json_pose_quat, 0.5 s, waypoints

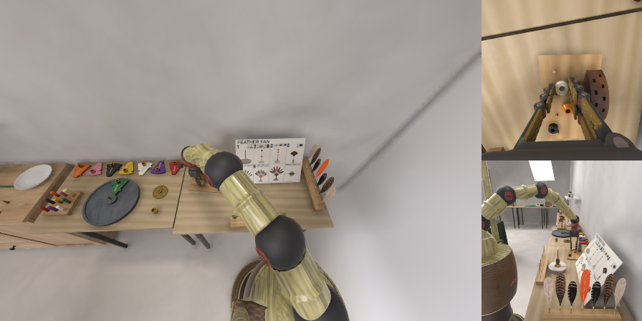R 527 556 38, 1 0 -100, 100 10 1, 31. Base. Camera 53 213 937, 61 10 -79, 17 -98 0
{"arm": {"position": [0.527, 0.556, 0.038], "rotation": [0.002, 0.671, 0.741, 0.001], "gripper": 0.031}, "base": [0.000, 0.000, 0.000]}

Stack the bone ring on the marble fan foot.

{"arm": {"position": [0.518, 0.530, 0.077], "rotation": [0.001, 0.617, 0.787, -0.002], "gripper": 0.022}}
